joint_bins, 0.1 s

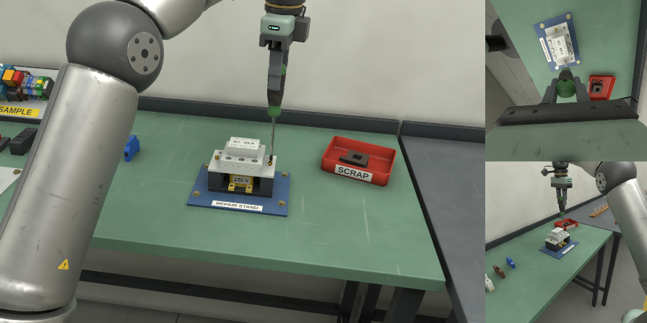R joints 15 33 -18 50 10 98 72, 579 -235 245, 0 0 -100, 98 -19 0, 31. Torso joints 416. Camera -161 -262 535, 84 9 -54, 14 -99 4

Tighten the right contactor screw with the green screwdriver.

131 125 136 132 124 125 85 52 128
